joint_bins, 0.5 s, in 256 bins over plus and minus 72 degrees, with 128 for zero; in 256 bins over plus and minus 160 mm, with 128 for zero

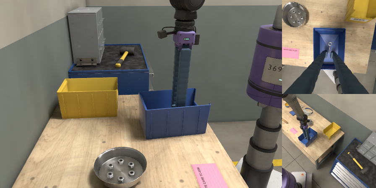R joints 22 46 118 0 16 23, 592 -230 63, 0 0 -100, -71 -71 0, 18. Torso joints 389. Camera 1260 162 494, -69 -59 -42, -65 76 0

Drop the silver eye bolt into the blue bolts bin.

128 122 128 128 134 128 24 128
